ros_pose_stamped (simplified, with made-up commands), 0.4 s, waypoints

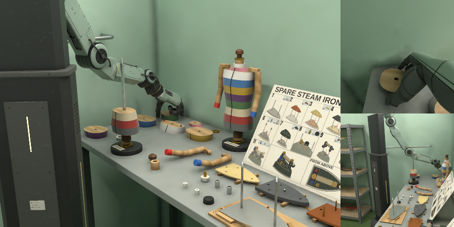R 636 -383 24, 40 7 -91, 19 -98 0, 66, tips 20 -2 149, 20 114 150, 8 53 90, -13 49 79. Base. Camera -1390 -469 598, 96 4 -27, 4 -100 -2
pose: {position: {x: 0.6364, y: -0.3825, z: 0.0236}, orientation: {x: -0.974, y: -0.092, z: -0.207, w: 0.019}}
gripper: {position: 0.0663}
thumb: {thumb_x: 0.0196, thumb_y: -0.0020, thumb_z: 0.1486}
index: {index_x: 0.0196, index_y: 0.1139, index_z: 0.1499}
middle: {middle_x: 0.0081, middle_y: 0.0527, middle_z: 0.0895}
ring: {ring_x: -0.0134, ring_y: 0.0485, ring_z: 0.0794}
base: {forward: 0.0000, left: 0.0000, turn_left: 0.000}

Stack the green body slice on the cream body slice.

pose: {position: {x: 0.6354, y: -0.3828, z: 0.0230}, orientation: {x: -0.974, y: -0.092, z: -0.206, w: 0.019}}
gripper: {position: 0.0586}
thumb: {thumb_x: 0.0197, thumb_y: 0.0034, thumb_z: 0.1486}
index: {index_x: 0.0197, index_y: 0.1085, index_z: 0.1499}
middle: {middle_x: 0.0082, middle_y: 0.0527, middle_z: 0.0896}
ring: {ring_x: -0.0134, ring_y: 0.0485, ring_z: 0.0795}
base: {forward: 0.0001, left: 0.0000, turn_left: 0.000}
